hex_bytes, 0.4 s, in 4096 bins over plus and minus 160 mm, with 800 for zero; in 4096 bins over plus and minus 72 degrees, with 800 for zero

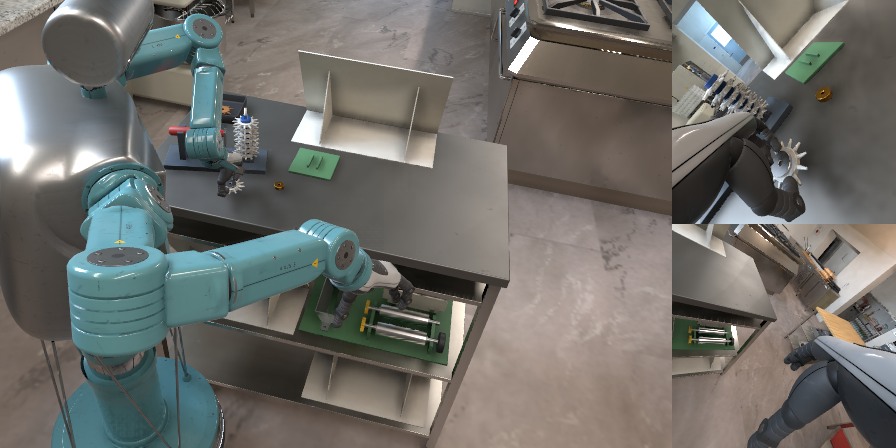R 117 707 601, 0 100 0, 88 0 47, 96, tips 15 -12 123, 21 106 124, 4 106 125. L -193 887 1132, -2 100 0, -25 0 -97, 24, tips 15 -20 107, 17 -73 107, 6 -44 68. Base. Camera 904, 6 66 75, 100 -9 0

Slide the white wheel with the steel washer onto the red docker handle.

8008008008008008000008008008008008008008008008007E27433E28057F47F2E918008258087FC7E380D8007FF7DD800800800
